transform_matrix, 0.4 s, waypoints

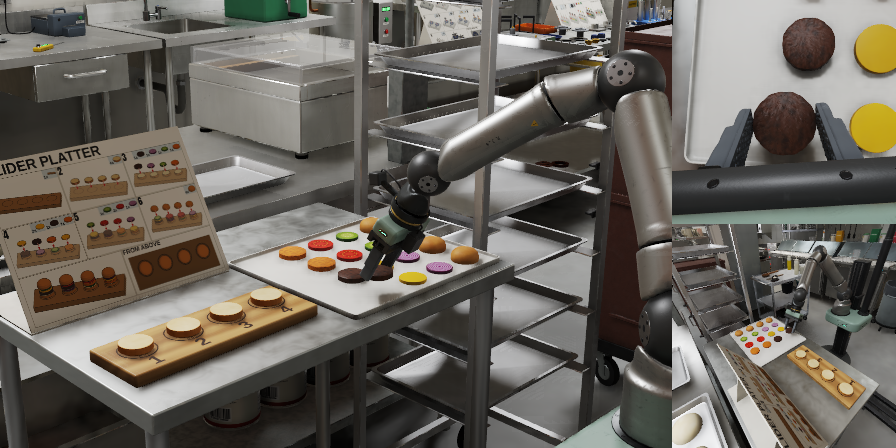R 628 -2 55, 47 7 -88, 14 -99 0, 55. Camera -555 1243 725, 68 -66 -32, -69 -72 0
matrix: 0.870 0.143 0.472 0.628 0.127 -0.990 0.066 -0.002 0.476 0.003 -0.879 0.055; gripper: 0.055

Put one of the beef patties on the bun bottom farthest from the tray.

matrix: 0.866 0.178 0.467 0.637 0.157 -0.984 0.084 0.139 0.475 0.001 -0.880 0.062; gripper: 0.052
